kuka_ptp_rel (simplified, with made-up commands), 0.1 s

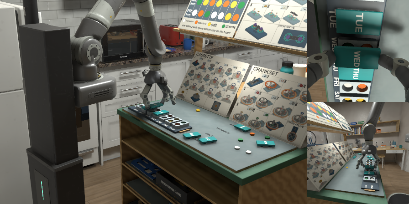R joints -7 38 3 117 -13 28 16, 522 84 82, 0 0 -100, 99 -14 0, 67, tips 0 -48 176, 30 94 176, 0 42 175, -30 95 176. Torso joints 916. Base. Camera -734 -1243 702, 65 69 -32, 73 -68 0

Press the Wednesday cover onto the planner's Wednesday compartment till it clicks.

GRIP(52.0)
